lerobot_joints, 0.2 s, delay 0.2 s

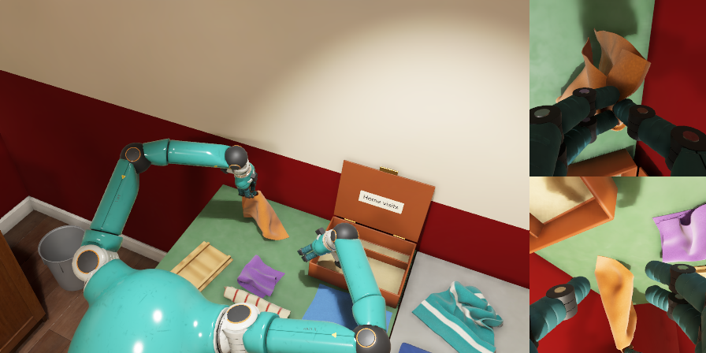R joints 114 114 -66 120 123 -61 -122, 481 -285 174, 34 46 -82, -88 46 -10, 45, tips 0 -31 145, 12 30 146, -12 31 147. L joints 156 43 -100 83 -77 76 70, 607 -8 207, 41 -1 -91, 91 0 41, 0, tips 0 5 145, 12 -7 146, -12 -7 147. Torso joints 298. Base. Camera -461 -559 1336, 68 32 -66, 43 -90 0
{"right_j1.pos": 113.6, "right_j2.pos": 114.4, "right_j3.pos": -66.4, "right_j4.pos": 120.1, "right_j5.pos": 123.1, "right_j6.pos": -61.5, "right_j7.pos": -121.9, "right_grip.pos": 35, "right_thumb_x.pos": 0.0, "right_thumb_y.pos": -31.5, "right_thumb_z.pos": 145.3, "right_index_x.pos": 11.5, "right_index_y.pos": 30.2, "right_index_z.pos": 146.5, "right_middle_x.pos": -11.5, "right_middle_y.pos": 30.6, "right_middle_z.pos": 146.7, "left_j1.pos": 155.6, "left_j2.pos": 42.6, "left_j3.pos": -100.3, "left_j4.pos": 83.1, "left_j5.pos": -77.3, "left_j6.pos": 75.6, "left_j7.pos": 70.3, "left_grip.pos": 0, "left_thumb_x.pos": 0.0, "left_thumb_y.pos": 5.5, "left_thumb_z.pos": 145.3, "left_index_x.pos": 11.5, "left_index_y.pos": -6.7, "left_index_z.pos": 145.9, "left_middle_x.pos": -11.5, "left_middle_y.pos": -6.7, "left_middle_z.pos": 146.7, "t1.pos": 298.3, "forward.pos": 0.0, "left.pos": 0.0, "turn_left.pos": 0.0}

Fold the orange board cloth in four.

{"right_j1.pos": 113.6, "right_j2.pos": 114.4, "right_j3.pos": -66.4, "right_j4.pos": 120.2, "right_j5.pos": 123.0, "right_j6.pos": -61.6, "right_j7.pos": -121.8, "right_grip.pos": 36, "right_thumb_x.pos": 0.0, "right_thumb_y.pos": -31.2, "right_thumb_z.pos": 145.2, "right_index_x.pos": 11.5, "right_index_y.pos": 30.1, "right_index_z.pos": 146.4, "right_middle_x.pos": -11.5, "right_middle_y.pos": 30.9, "right_middle_z.pos": 146.6, "left_j1.pos": 155.0, "left_j2.pos": 51.1, "left_j3.pos": -90.2, "left_j4.pos": 91.2, "left_j5.pos": -89.7, "left_j6.pos": 82.2, "left_j7.pos": 73.3, "left_grip.pos": 0, "left_thumb_x.pos": 0.0, "left_thumb_y.pos": -12.2, "left_thumb_z.pos": 135.9, "left_index_x.pos": 11.5, "left_index_y.pos": 5.2, "left_index_z.pos": 140.2, "left_middle_x.pos": -11.5, "left_middle_y.pos": 7.4, "left_middle_z.pos": 140.0, "t1.pos": 298.0, "forward.pos": -0.1, "left.pos": -0.1, "turn_left.pos": 0.0}
